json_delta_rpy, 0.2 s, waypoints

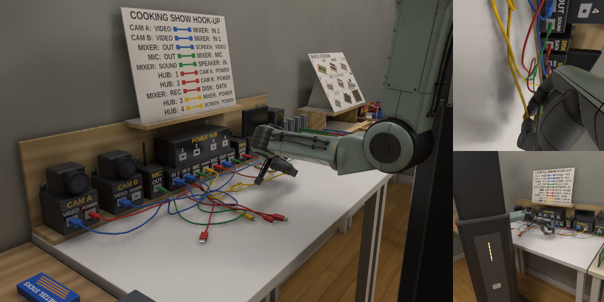R 45 -481 38, -80 -10 -59, 11 -99 2, 0, tips 22 42 128, 25 66 130, 8 54 76, -14 51 67. Base. Camera 624 500 426, -33 -90 -27, -94 35 -1

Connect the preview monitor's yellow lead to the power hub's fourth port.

{"arm": {"position": {"x": 4.4, "y": -4.7, "z": 15.6}, "rotation": {"roll": 0.0, "pitch": 0.0, "yaw": 12.7}, "thumb": {"thumb_x": 4.0, "thumb_y": 16.5, "thumb_z": -9.0}, "index": {"index_x": 2.2, "index_y": -14.0, "index_z": -8.0}, "middle": {"middle_x": 0.0, "middle_y": -0.5, "middle_z": 0.2}, "ring": {"ring_x": 0.0, "ring_y": 1.0, "ring_z": 0.0}}}
